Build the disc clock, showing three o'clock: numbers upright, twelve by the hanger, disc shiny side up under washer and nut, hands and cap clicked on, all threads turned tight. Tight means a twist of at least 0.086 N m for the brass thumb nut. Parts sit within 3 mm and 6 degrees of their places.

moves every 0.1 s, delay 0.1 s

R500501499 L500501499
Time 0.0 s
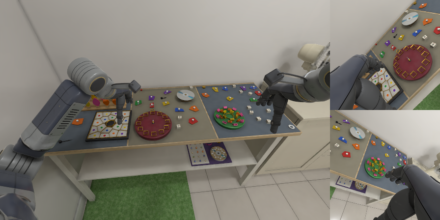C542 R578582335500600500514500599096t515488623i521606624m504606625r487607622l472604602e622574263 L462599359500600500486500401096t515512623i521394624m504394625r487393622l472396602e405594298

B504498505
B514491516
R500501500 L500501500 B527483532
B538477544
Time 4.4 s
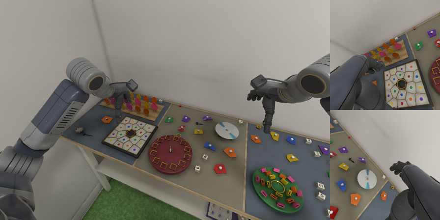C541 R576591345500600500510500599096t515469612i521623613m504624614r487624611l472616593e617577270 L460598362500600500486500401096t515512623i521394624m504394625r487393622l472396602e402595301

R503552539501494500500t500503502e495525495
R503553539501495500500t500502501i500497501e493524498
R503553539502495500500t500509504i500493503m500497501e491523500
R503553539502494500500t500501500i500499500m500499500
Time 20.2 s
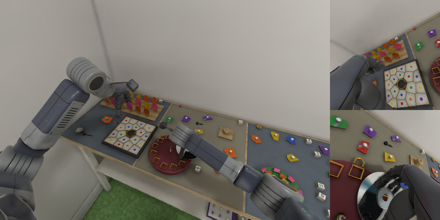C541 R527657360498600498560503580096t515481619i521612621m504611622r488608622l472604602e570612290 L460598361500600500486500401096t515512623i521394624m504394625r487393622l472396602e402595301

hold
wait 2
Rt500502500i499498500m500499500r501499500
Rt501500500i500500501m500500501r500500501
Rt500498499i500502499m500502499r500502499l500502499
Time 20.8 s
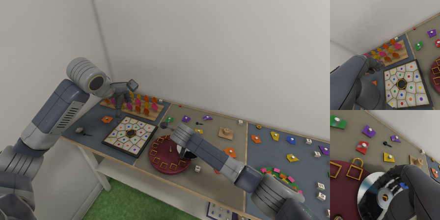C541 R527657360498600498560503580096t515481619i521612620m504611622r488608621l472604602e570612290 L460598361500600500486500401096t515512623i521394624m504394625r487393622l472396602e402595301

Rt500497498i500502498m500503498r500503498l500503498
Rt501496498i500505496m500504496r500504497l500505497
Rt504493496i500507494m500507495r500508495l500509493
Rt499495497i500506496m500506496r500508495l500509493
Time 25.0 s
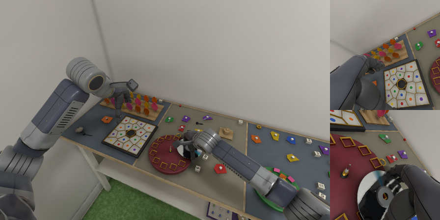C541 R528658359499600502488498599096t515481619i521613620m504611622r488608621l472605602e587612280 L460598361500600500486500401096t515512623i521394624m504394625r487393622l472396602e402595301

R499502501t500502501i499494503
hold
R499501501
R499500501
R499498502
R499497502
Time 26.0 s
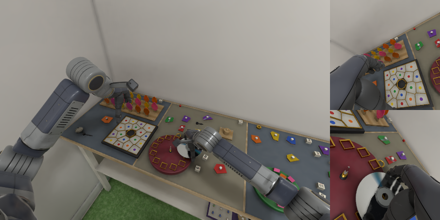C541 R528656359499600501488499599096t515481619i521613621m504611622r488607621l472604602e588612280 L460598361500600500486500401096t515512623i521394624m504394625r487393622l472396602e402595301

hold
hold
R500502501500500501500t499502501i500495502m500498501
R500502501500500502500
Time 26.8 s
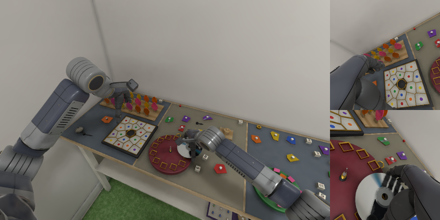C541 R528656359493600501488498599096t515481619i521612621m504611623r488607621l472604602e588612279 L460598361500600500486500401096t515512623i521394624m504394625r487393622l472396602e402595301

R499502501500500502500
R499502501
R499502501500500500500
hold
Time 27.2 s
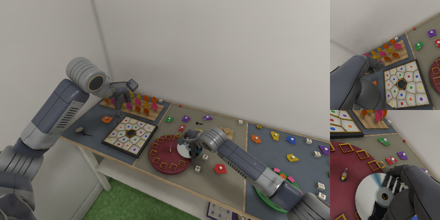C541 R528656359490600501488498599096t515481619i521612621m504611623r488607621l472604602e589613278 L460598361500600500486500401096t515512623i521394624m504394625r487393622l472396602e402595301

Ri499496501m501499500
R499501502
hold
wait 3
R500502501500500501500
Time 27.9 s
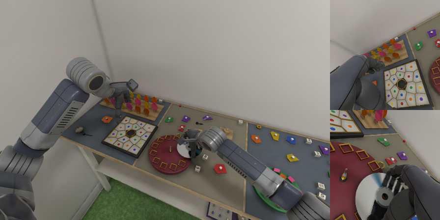C541 R528656359491600501488498599096t515481619i521612621m504611622r488607621l472604602e589613278 L460598361500600500486500401096t515512623i521394624m504394625r487393622l472396602e402595301

R500502501499500503500
R500502502499500505500
R499502502499500505500
R500502502499500505500
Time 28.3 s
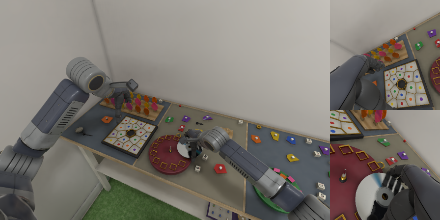C541 R528656359486599500488498599096t515481619i521612621m504611622r488607621l472604602e589613277 L460598361500600500486500401096t515512623i521394624m504394625r487393622l472396602e402595301

R500501502500500504500
R499501501500500502500
R499502501
hold
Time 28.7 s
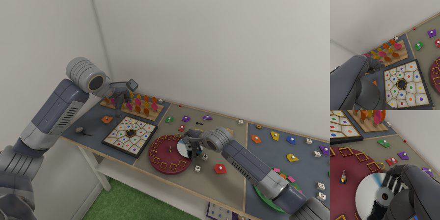C541 R528656359481598500488498599096t515481619i521612621m504611622r488607621l472604602e590614275 L460598361500600500486500401096t515512623i521394624m504394625r487393622l472396602e402595301

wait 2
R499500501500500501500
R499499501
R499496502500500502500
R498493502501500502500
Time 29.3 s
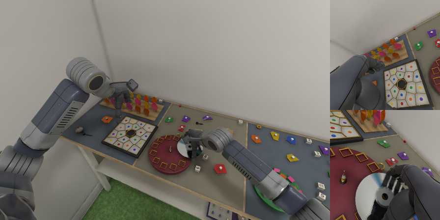C541 R528655359480598500488498599096t515481619i521612621m504611622r488607621l472604602e590614275 L460598361500600500486500401096t515512623i521394624m504394625r487393622l472396602e402595301

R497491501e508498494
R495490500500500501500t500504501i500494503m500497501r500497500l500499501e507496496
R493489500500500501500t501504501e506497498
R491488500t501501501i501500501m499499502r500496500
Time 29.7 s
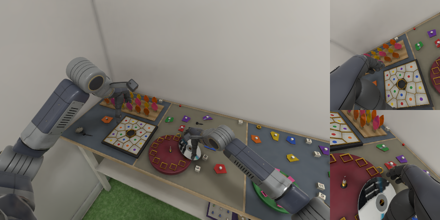C541 R527651359478597501488497599096t515483620i520608622m505610623r488606621l472604602e591613275 L460598361500600500486500401096t515512623i521394624m504394625r487393622l472396602e402595301

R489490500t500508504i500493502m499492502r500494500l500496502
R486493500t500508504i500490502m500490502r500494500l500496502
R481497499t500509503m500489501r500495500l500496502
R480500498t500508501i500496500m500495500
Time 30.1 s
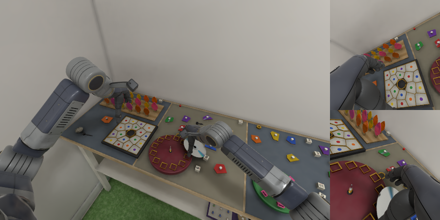C541 R522646358477597501488496599096t515490623i521600625m504602625r488599621l472598606e590612278 L460598361500600500486500401096t515512623i521394624m504394625r487393622l472396602e402595301

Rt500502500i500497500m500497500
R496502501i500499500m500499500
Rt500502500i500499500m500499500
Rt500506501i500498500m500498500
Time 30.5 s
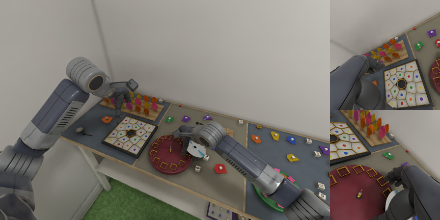C541 R518645357477597501488496599086t515495624i521595626m504596625r488597621l472596607e588612280 L460598361500600500486500401096t515512623i521394624m504394625r487393622l472396602e402595301

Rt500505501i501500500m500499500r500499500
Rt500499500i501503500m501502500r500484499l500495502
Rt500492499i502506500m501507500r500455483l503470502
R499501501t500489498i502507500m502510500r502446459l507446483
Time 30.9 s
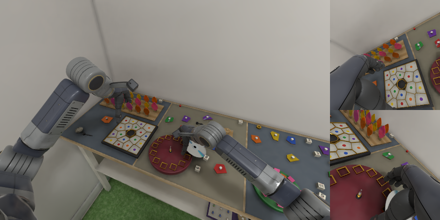C541 R517646357477597501488496599081t515499625i521595626m504596625r488593621l472595607e587612280 L460598361500600500486500401096t515512623i521394624m504394625r487393622l472396602e402595301

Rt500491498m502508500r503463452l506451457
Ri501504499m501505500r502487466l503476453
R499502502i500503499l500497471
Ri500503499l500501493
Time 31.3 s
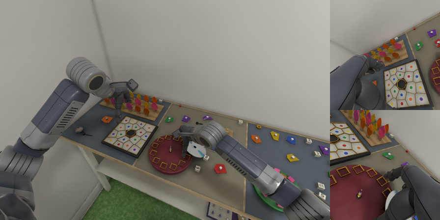C541 R517645357477597501488496599096t515488623i523603625m506606626r490540573l479537571e587612280 L460598361500600500486500401096t515512623i521394624m504394625r487393622l472396602e402595301

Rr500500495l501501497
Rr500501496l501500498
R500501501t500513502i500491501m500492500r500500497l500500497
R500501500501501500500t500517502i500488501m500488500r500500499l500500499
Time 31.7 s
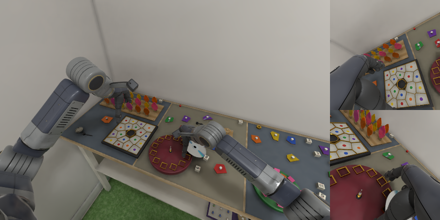C541 R517645357477597501488496599096t515488623i523606624m506606626r490540567l479539561e587612280 L460598361500600500486500401096t515512623i521394624m504394625r487393622l472396602e402595301

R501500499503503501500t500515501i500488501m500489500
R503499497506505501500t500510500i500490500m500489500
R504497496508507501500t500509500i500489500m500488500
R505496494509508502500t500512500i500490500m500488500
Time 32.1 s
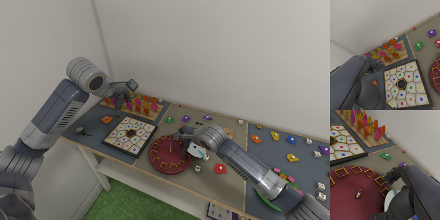C541 R519645356477597507492491599072t515505625i523591626m506593626r490540566l479539560e588615276 L460598361500600500486500401096t515512623i521394624m504394625r487393622l472396602e402595301

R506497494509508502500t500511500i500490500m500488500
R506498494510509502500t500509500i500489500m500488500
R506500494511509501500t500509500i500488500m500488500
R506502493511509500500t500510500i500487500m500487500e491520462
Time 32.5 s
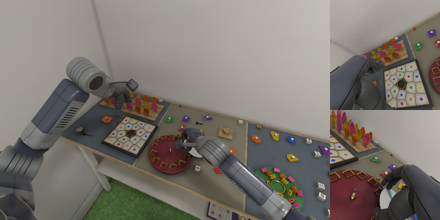C541 R521642354475594524505477597044t515518625i523578626m506578626r490540566l479539560e586623266 L460598361500600500486500401096t515512623i521394624m504394625r487393622l472396602e402595302

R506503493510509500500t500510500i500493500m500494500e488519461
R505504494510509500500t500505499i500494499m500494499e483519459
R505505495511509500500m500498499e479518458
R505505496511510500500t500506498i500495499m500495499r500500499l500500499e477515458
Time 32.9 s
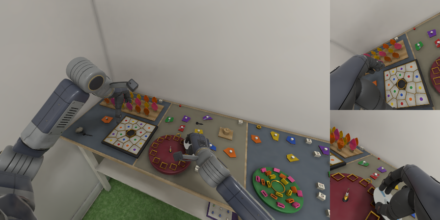C541 R525643351479589542518462591022t515529625i523566626m506566626r490540566l479539560e580631251 L460598362500600500486500401096t515512623i521394624m504394625r487393622l472396602e402595302

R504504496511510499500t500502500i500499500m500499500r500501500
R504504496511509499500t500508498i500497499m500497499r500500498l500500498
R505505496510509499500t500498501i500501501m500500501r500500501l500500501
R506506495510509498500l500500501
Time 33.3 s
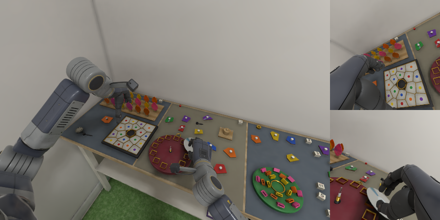C541 R528644348486580558530447579015t515532624i523562625m506563625r490540565l479539559e570636236 L460598362500600500486500401096t515512623i521394624m504394625r487393622l472396602e402595302

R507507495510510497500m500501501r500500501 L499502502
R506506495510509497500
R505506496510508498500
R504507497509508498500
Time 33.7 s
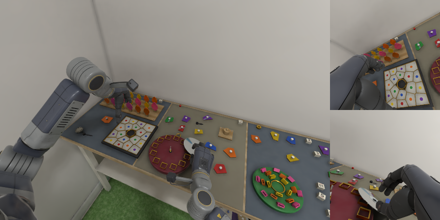C541 R531646345498570571538435566018t515530624i523563626m506563626r490540566l479539560e572636234 L460598362500600500486500401096t515512623i521394624m504394625r487393622l472396602e402595302

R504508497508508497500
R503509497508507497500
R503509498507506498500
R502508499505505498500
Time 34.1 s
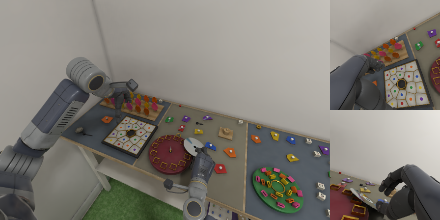C541 R534648343508560579543426552018t515530624i523563626m506563626r490540566l478539560e572636235 L460598362500600500486500401096t515512623i521394624m504394625r487393622l472396602e402595302

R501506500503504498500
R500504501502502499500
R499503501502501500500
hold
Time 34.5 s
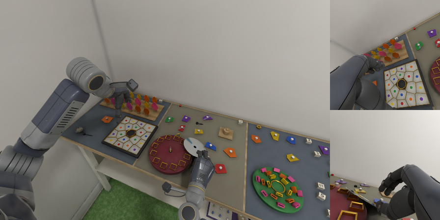C541 R535650342514555582544422545018t515530624i523563626m506563626r490540566l478539560e570636235 L460598362500600500486500401096t515512623i521394624m504394625r487393622l472396602e402595302

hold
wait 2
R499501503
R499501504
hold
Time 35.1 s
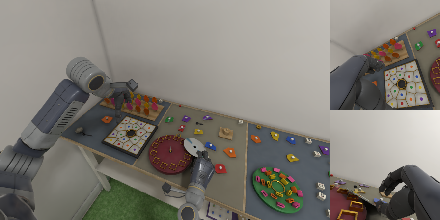C541 R535650342514554583544422544018t515530624i523563626m506563626r490540566l478539560e570636235 L460598362500600500486500401096t515512623i521394624m504394625r487393622l472396602e402595302

hold
hold
R499502503
R499504504500501499500
R498506506501501499500
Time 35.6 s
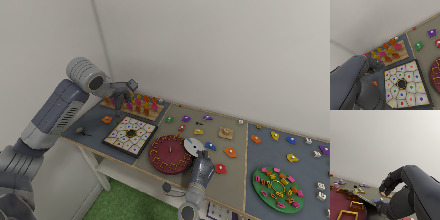C541 R535650342515554583544422544018t515530624i523563626m506563626r490540566l478539560e569636235 L460598362500600500486500401096t515512623i521394624m504394625r487393622l472396602e402595302

R498508508502501499500
R499509508502501498500
R499509507
R499509506501501500500
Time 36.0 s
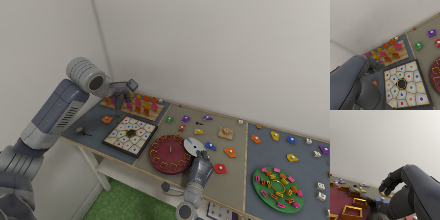C541 R535653344517552584543420541018t515530624i523563626m506563626r490540566l478539560e565637234 L460598362500600500486500401096t515512623i521394624m504394625r487393622l472396602e402595302

R499508505e503500499
R499506504e506499499
R499504504
hold
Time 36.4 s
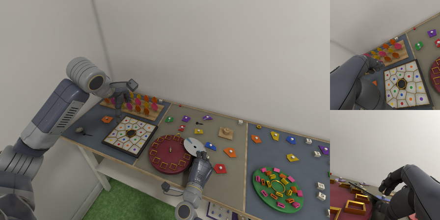C541 R535655345517552584544420541018t515530624i523563626m506563626r490540566l479539560e561638233 L460598362500600500486500401096t515512623i521394624m504394625r487393622l472396602e402595302

hold
R499502503
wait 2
R499502504
R500503506
R500503510
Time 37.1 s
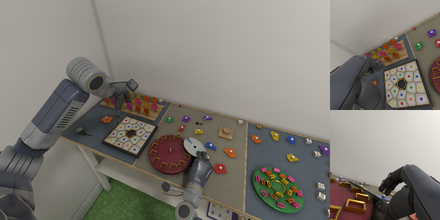C541 R535656345517552584543420541018t515530624i523563626m506563626r490540566l478539560e561638233 L460598362500600500486500401096t515512623i521394624m504394625r487393622l472396602e402595302

R501504512
R501504513
R502505512
R501504510
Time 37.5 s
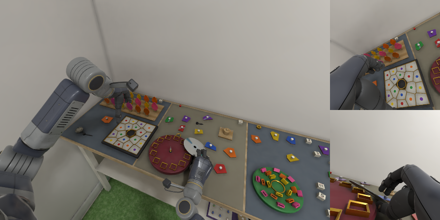C541 R536657349517552584544420541018t515530624i523563626m506563626r490540566l478539560e555638232 L460598362500600500486500401096t515512623i521394624m504394625r487393622l472396602e402595302

R500504508
R499503506
hold
R499502504500499500500
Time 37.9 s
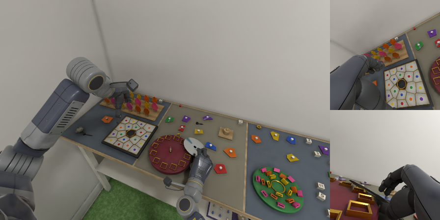C541 R537657351517552584543420541018t515530624i523563626m506563626r490540566l478539560e551639231 L460598362500600500486500401096t515512623i521394624m504394625r487393622l472396602e402595302

Rt500506500i500493500m500494500
hold
Rt500506500i500493500m500494500
Rt500505500i500493500m500494500
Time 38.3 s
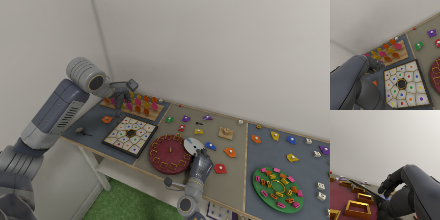C541 R537657351517552584543420541008t515535625i523557626m506558626r490540566l478539560e552639231 L460598362500600500486500401096t515512623i521394624m504394625r487393622l472396602e402595302

Rt500505500i500494500m500494500
Rt500505500i500495499m500494500
Rt500502499i500495498m500499499
Rt500508497i499494498m500497498r500500499l500500499
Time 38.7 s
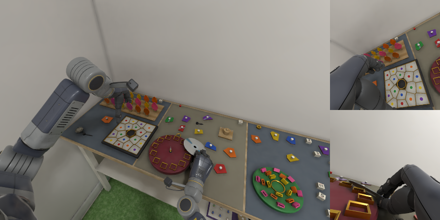C541 R537657351517552584543420541000t515538625i524552626m506553626r490540566l478539560e552639231 L460598362500600500486500401096t515512623i521394624m504394625r487393622l472396602e402595302

Rt501515494i498492497m500494496r500500497l501500497
Rt502519493i497490497m499493496
Rt502517493m499493496r500500497l501501497
R498502504t502517493i497490496r500500497l501500497
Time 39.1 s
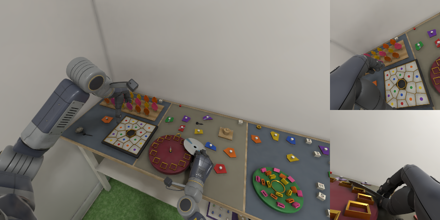C541 R537657351517552584543420541000t516539624i524551626m506552625r490540563l479539557e552639231 L460598362500600500486500401096t515512623i521394624m504394625r487393622l472396602e402595302

R498500504500500499500r500500497l500500498
R498498505500500498500r500500497l500500498
R499496505500499498500
R499494505500499498500r500501497l500501498
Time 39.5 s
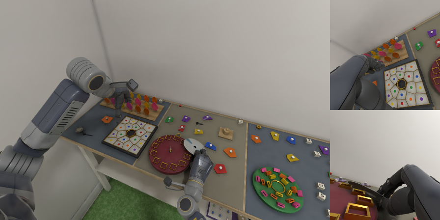C541 R537656351517551584542419541000t516540624i524551626m506552625r490540560l479540554e552639231 L460598362500600500486500401096t515512623i521394624m504394625r487393622l472396602e402595302

R499493505500499497500
R499492505500499496500
R498493504500498495500i497490496r499501498l500501498
R498493504501497494500
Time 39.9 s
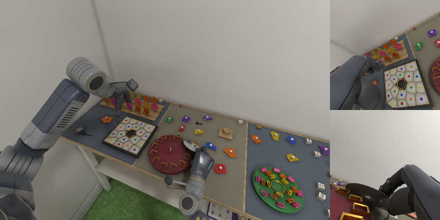C541 R537652351518551584537417542000t515540624i524551626m506552625r490541558l479540552e555638232 L460598362500600500486500401096t515512623i521394624m504394625r487393622l472396602e402595302

R498494505501497493500
R499494505501497492500r500502499l500501500
R499494504501497492500
R499494504502497492500
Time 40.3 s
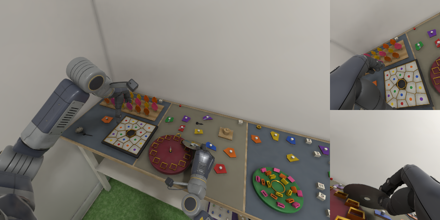C541 R537648351520548586526413542000t515540624i525551626m506552625r490542556l478542551e560638233 L460598362500600500486500401096t515512623i521394624m504394625r487393622l472396602e402595302

R499494504502497493500
R499495504502497493500
R499496504502497493500
R499496504502497494500
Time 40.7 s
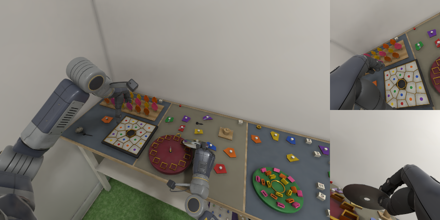C541 R537645352521543588514410541000t515540624i525551626m506552625r490543556l478542551e566637234 L460598362500600500486500401096t515512623i521394624m504394625r487393622l472396602e402595302

R499498504502498496500
R498500504
hold
R499501503
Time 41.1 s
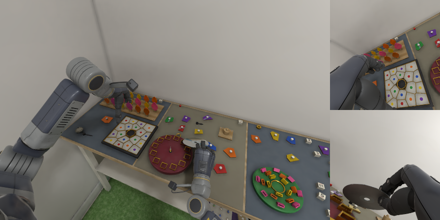C541 R537644352520540589509409539000t515540624i525551626m506552625r490543556l478542551e569637235 L460598362500600500486500401096t515512623i521394624m504394625r487393622l472396602e402595302

hold
hold
hold
R497500503
R494499503501500500500
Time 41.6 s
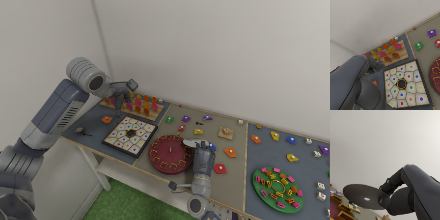C541 R537644352521540589509409539000t515540624i525550626m506552625r490543556l478542551e569637235 L460598362500600500486500401096t515512623i521394624m504394625r487393622l472396602e402595302

R491497502502501501500e500500498
R488495501503501501500e497501497
R483495500504501501500e495501498
R480497499504501501500e492501498
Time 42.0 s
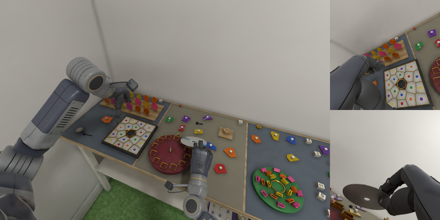C541 R534641351521538590510407536000t515540624i525551626m506552625r490543556l478542551e565637234 L460598362500600500486500401096t515512623i521394624m504394625r487393622l472396602e402595302

R478499499e489502497
R476501499502500501500t503516494i496489496
R475502499502500501500
R475503498502500501500
